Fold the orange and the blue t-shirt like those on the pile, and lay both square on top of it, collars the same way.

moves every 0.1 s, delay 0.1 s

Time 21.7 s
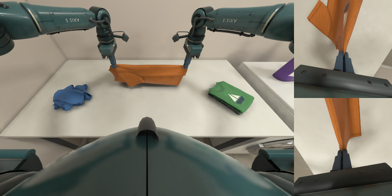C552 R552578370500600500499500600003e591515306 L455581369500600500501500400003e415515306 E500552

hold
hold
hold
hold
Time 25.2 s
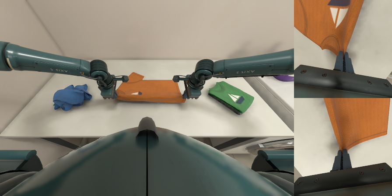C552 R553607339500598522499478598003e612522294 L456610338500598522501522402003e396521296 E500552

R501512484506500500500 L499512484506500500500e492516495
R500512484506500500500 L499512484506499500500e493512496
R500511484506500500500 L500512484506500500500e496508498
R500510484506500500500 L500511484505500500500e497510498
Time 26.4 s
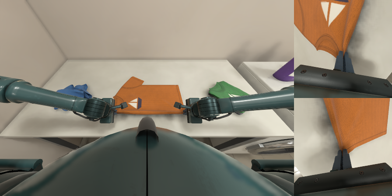C552 R553618321500589545499455589003e620537286 L456621320500589545501545411003e389537291 E500552

R500502492504500500500e503511494 L500503492504500500500
R501501495503500500500 L500502495503500500500
L500500498
hold
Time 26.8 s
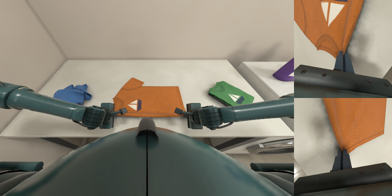C552 R553619318500587550499450587003e622541283 L456622317500587550501550413003e388541291 E500552

hold
hold
R500499500500500500510 L500499500500500500510
R500499500500500500520 L500499500500500500520
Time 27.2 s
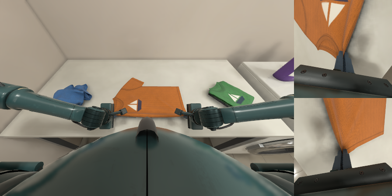C552 R553619318499587550499450587003e622541283 L456622317500587550501550413003e388541291 E500552

R500498499 L500498499
R500497499500500500518 L500497498500500500517
R500496498 L500497498
R500496498500500500508 L500497498500500500508
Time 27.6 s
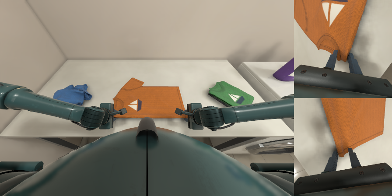C552 R553618318499587550499450587035e622541283 L456621316500587550501550413035e388540290 E500552

R500496497 L500496497
R500496496500500500506 L500496495500500500506
R500495494 L500495494
R500494493 L500494493
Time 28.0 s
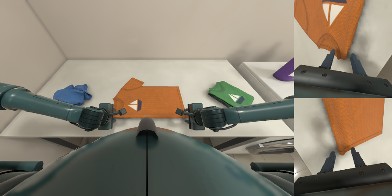C552 R553617316499587550499450587046e623540282 L456619315500587550501550413046e387540290 E500552

R499491492498500500500 L500491492498500500500
R499489492496500500500 L500488491496500500500
R500491495 L500484490495500500500
R500495498 L501483491495500501500
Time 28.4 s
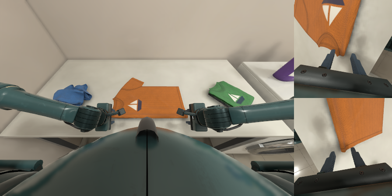C552 R553613313499588548499452588046e624539281 L456616312500588548501548412046e386538289 E500552

L501489495e501490502
L500496499499500500500e501494501
hold
hold
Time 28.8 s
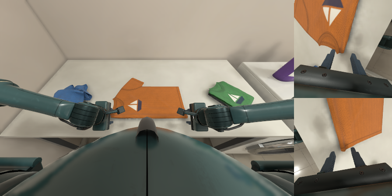C552 R553613312499588547499453588046e624538280 L456611309499590544501544410046e386534289 E500552

L500501500
hold
R500496506497500500500 L500495505498500500500
R501489516494500500500 L500487514494500500500
R501484525492501500500 L500484524492500500500
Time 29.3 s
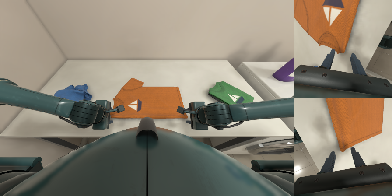C552 R553612313499589546499454589046e624538281 L456611310499590543501543410046e386534288 E500552

R500484528491501500500 L500485528491500500500
R500488529490500500500 L500488528491500499500
R500491529490500500500 L501491529490500499500
R500495530491500500500e488490515 L501496530491500500500
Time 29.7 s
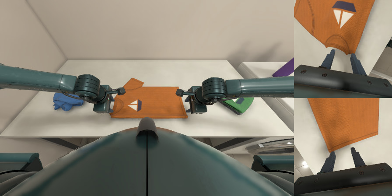C552 R553606326500595532499468595046e621531284 L456604322500596529501529404046e386527288 E500552

R500499531492500500500e486492517 L500500531491500500500e513494512
R500502532492500500500 L500502532492500500500
R500504532492500501500 L500504532492500500500
R500508532492500500500 L500508532492500500500
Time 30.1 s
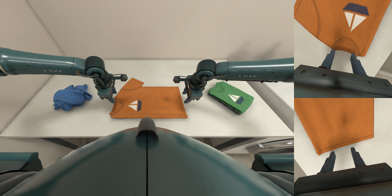C552 R553605339500598519499481598046e615528291 L456604336500599516501516401046e392525293 E500552

R500510534492500500500 L499511534492500500500
R501513535492500500500 L500514536492500500500
R501516537492500500500 L500517536492500500500
R501514528494500500500 L500514528495500500500
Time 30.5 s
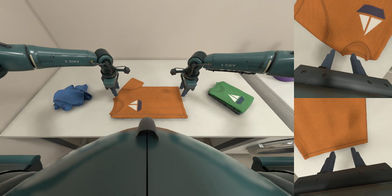C552 R553609352500600509499491600046e606531300 L456609348500600505501505400046e400528301 E500552

R500507515 L499507514498500500500
L499501503
hold
R501500500
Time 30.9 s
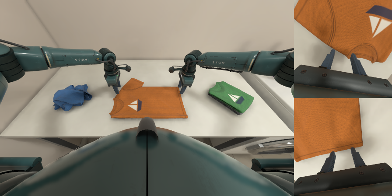C552 R552613359500600503499497600046e600535304 L456613355500600500501500400046e406532305 E500552

hold
hold
L499500501
L499500501
hold
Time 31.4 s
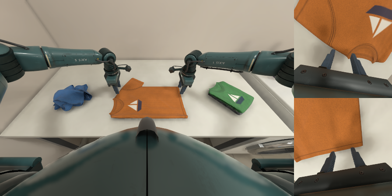C552 R553613359500600503499497600046e600534304 L456613355500600500501500400046e405532304 E500552

hold
R498505496499500500500 L500508498
R496511493 L501516497
R496513492499500499500 L501519497
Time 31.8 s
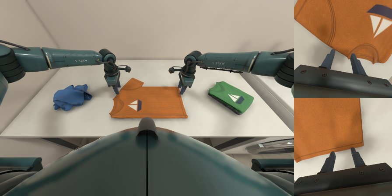C552 R552613359500600503499497600046e600535304 L455614356500600500501500400046e405533304 E500552

R497512494499500499500 L501516498
R497511495498500500500 L500514498
R498510497 L500512499
R499509498 L500511500
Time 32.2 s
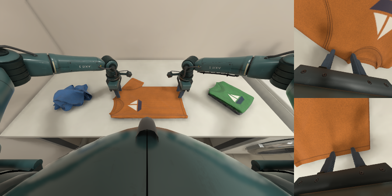C552 R551619356500600501499499600046e599537305 L456621354500600500501500400046e406536305 E500552

R500508499 L500509500
R500507500 L500507500
R500506500 L500505500
R500504500 L500503500
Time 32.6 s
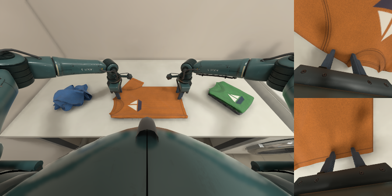C552 R551622356500600500499500600046e599539305 L456625354500600500501500400046e407538305 E500552

L500502500500500500497
L500502500500500500490
L500502500500500500505
L500502500500500500509
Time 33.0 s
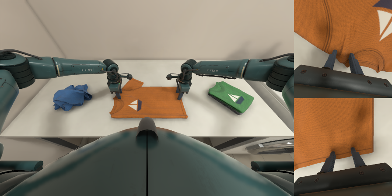C552 R551623356500600501499499600046e598539305 L456625354500600500501500400036e407539305 E500552

hold
L500502500
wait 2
R500502500499500500493 L500502500500500500494
hold
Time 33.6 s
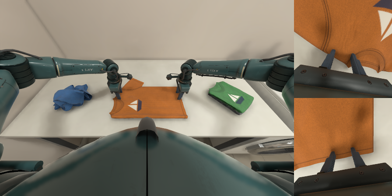C552 R551622356500600501499499600046e598539305 L456625354500600500501500400045e407539305 E500552

hold
hold
R501502500500500500497 L499502501500500500496
hold
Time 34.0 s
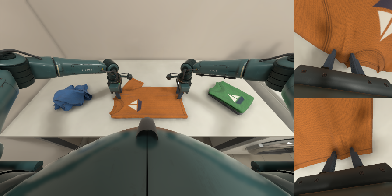C552 R551622356500600500499500600039e598539305 L456625354500600500501500400040e407539305 E500552

hold
L500502500
R500502499499500500494 L500502500500500500495
Re499498501
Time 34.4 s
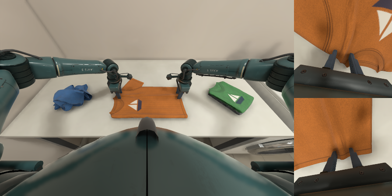C552 R551622356500600500499500600032e598539305 L456625354500600500501500400032e407539305 E500552

Le500497500
hold
hold
hold
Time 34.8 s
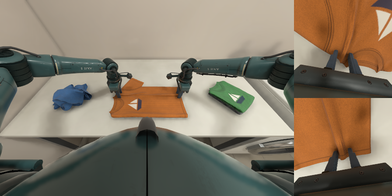C552 R551621356500600500499500600030e598537305 L456624354500600500501500400031e407537306 E500552

R500502500500500500496 L500502500500500500495
hold
hold
hold
R501502499500500500495 L499502500500500500495
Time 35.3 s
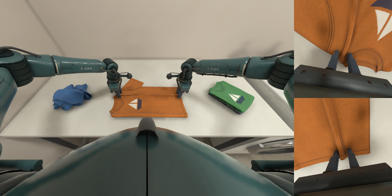C552 R551621356500600500499500600027e598537305 L456624354500600500501500400026e407537306 E500552

hold
hold
hold
R501502500499500499495 L500502500500500500496
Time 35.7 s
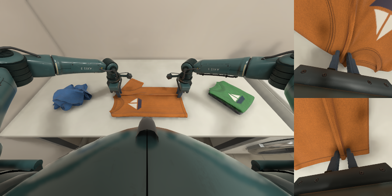C552 R551621356500600501499499600022e598537305 L456624354500600500501500400021e407537306 E500552

hold
hold
hold
R500502500500500500496 L499502500500500500494
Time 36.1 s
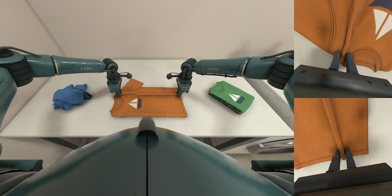C552 R551621356500600500499500600017e598537305 L456624354501600500501500400017e407537306 E500552

hold
hold
hold
R501502500500499500496 L500502500500500501497
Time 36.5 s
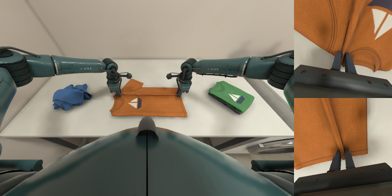C552 R551621356500600500499500600013e598537305 L456624354501600500501500400012e407537305 E500552

hold
hold
hold
R500502500499501500497 L500502500500500500497
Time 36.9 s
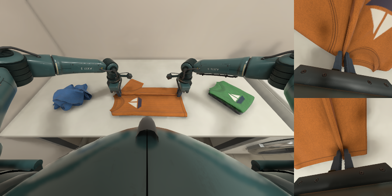C552 R551621356500600501498499600009e598537305 L456624354500600500501500400008e407537306 E500552

hold
R500502500500500500503 L499502500499500500503
hold
R501502500500500500495 L500502500500500500495
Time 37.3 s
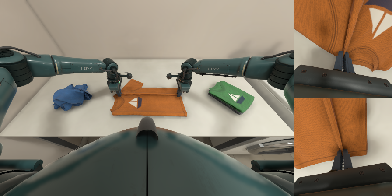C552 R551621356500600500499500600006e598537305 L456624354500600500501500400005e407537306 E500552

hold
hold
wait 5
R501498499 L499498500
R501495498 L499495499
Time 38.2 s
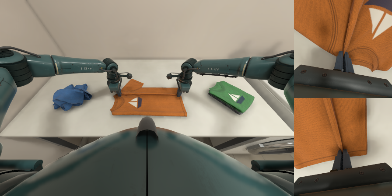C552 R551621356500600500499500600003e598537305 L456624354500600500501500400004e407537306 E500552

R501491498 L499491498
R500489497 L500489497
R500488496 L500488496
R500488495 L500488495
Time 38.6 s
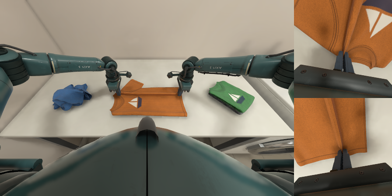C552 R551619355500600500499500600003e600536304 L455621353500600500501500400004e406535305 E500552

R500486494 L500487494
R500485492 L500485492
R500483490 L499483491
R500482489 L500482489
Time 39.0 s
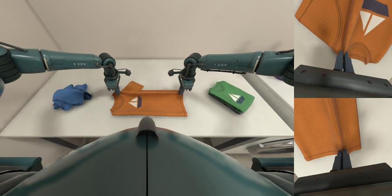C552 R551613352500600500499500600003e602532303 L456616351500600500501500400004e403532303 E500552

R500481487 L500481487
R499480486 L500481485
R500480485 L500480484
R499481484 L500481484
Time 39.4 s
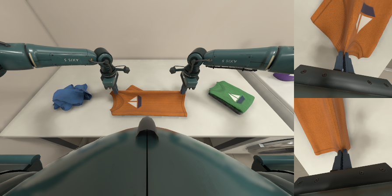C552 R551604346500600501499499600003e606528299 L455607345500600500501500400004e399527300 E500552

R500482484 L500482484
R500482484 L500483483
R500483485 L500484484
R499485485499500500500e506490493 L500485484e493489493
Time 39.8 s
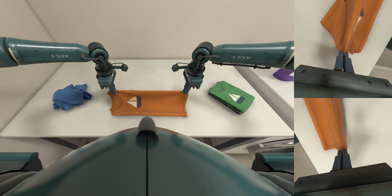C552 R551596340500600501499499600003e610525296 L456599339500600500501500400004e395523297 E500552

R500486484 L500486484
R500487484 L500486484
R500486483 L500487483
R500486483 L500487483
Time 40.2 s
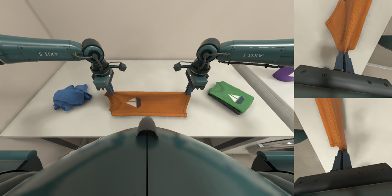C552 R551591333500600500499500600003e613522293 L456594332500600500501500400004e393520293 E500552

R500487482 L500487482
R499488482 L500487481
R499488482 L500488481
R500488482 L500490482
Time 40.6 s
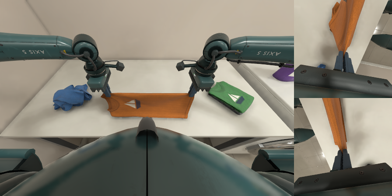C552 R551586326500600500499500600003e616520289 L456588325500600500501500400004e389518290 E500552

R500489481 L500490481
R500490482 L500491482
R500494489 L500494489
R500498496
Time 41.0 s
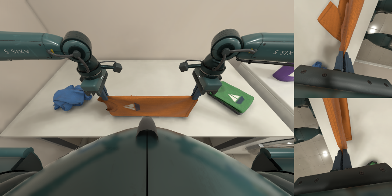C552 R551581318500600500499500600003e619519285 L456583316500600500501500400004e387517287 E500552

L500500500
hold
hold
hold
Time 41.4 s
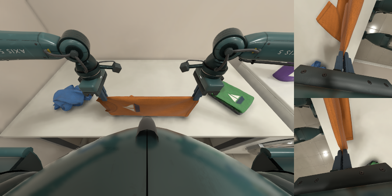C552 R551580316500600500499500600003e619519285 L456583315500600500501500400004e387516286 E500552

hold
L501500500
hold
hold
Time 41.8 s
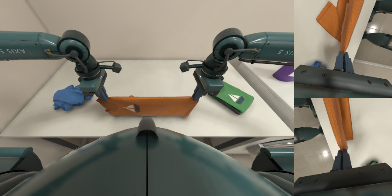C552 R551580316500600500499500600003e619519285 L456583315500600500501500400004e387516286 E500552

hold
hold
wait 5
R500501506498500500500 L500501506498500500500
R500502512496500500500e493497508 L500501512495500500500e506497506
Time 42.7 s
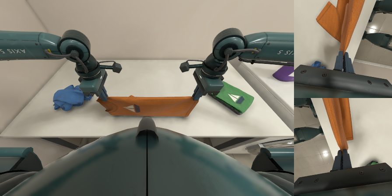C552 R551580316500600500499500600003e619519285 L456583315500600500501500400004e387516286 E500552

R500503515495500500500 L500503515494500500500
R500504515495500500500 L500503515495500500500
R500505513494500500500 L500505513495500500500
R500506513495500500500 L500505512495500500500
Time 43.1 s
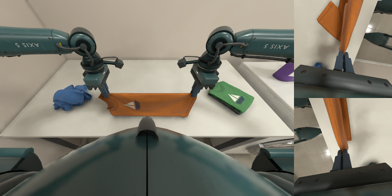C552 R551582323501600492499508600003e616518289 L456584322500600492501492400004e390516290 E500552

R500506512495500500500 L500506512495500500500
R500507511495500500500 L500507512495500500500
R500508510496500500500 L500508511496500500500
R501510510497500500500 L500509510497500500500
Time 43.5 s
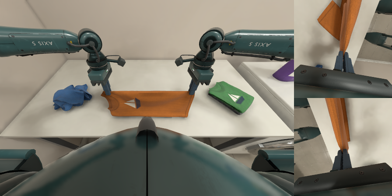C552 R551584328501599485499515599003e612520293 L456587327500599484501484401004e393518294 E500552

R501512509497500500500 L500512509497500500500
R500514509497500500500 L500514509497500500500
R500515509497500500500 L500515509497500500500
R500515509497500500500 L500515509497500500500
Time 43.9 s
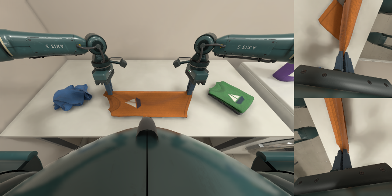C552 R551590332501598480499520598003e609522296 L456592331500598480501480402004e396521297 E500552

R501515508497500500500 L500515508497500500500
R500515508498500500500 L500515508
R500514508498500500500 L500514508498500500500
R500514508 L500513509
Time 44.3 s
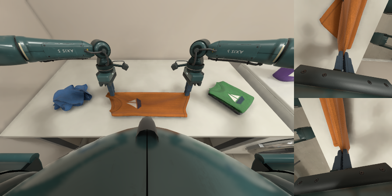C552 R551595335501597476499524597003e606526299 L456598334500597476501476403004e399525300 E500552

R500514508499500500500 L500513508499500500500
R501514508499500500500 L500513508499500500500
R500513507 L500513508
R500513507499500500500 L500513508499500500500
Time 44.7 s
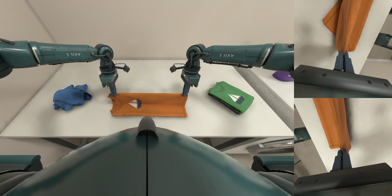C552 R551602339500597474499526597003e603529302 L456604338500597474501474403004e402528302 E500552

R500513508e491503506 L500513508499500500500
R500512509498500500500e490504507 L500512509498500500500e509506505
R500511510498500500500 L500512510498500500500e512504507
R500512509497500500500 L500512511497500500500
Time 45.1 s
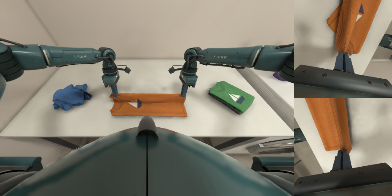C552 R551607342500596472499528596003e600532304 L456609341500596472501472404004e406532304 E500552

R501513510497500500500 L500513510497500500500
R500512511496500500500 L500511511497500500500
R500511511496500500500 L500511511496500500500
R500511512497500500500 L500510512496500500500
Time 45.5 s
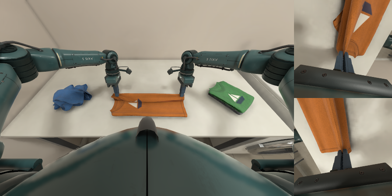C552 R551612347500594467499533594003e594536307 L456615346500595467501467405004e411535307 E500552

R500509512497500500500 L500509512497500500500
R500508510497500499500 L500508511497500500500
R500506510497500499500 L500507510497500500500
R501506509497500500500 L500506510498500500500
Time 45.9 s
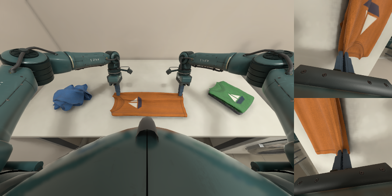C552 R551616352501593463499537593003e587540310 L456618350501593462501462407004e418540310 E500552

R500505509 L500505509498500500500
R500504509498500500500 L500504508498500500500
R500503508498500500500 L500503509497500500500
R500503507498500500500 L500503508
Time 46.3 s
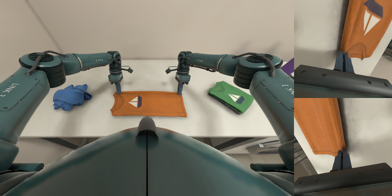C552 R551618355501592460499540592003e580543312 L456620354501592460501460408003e425543312 E500552

L500501505
hold
hold
R501500501499500500500
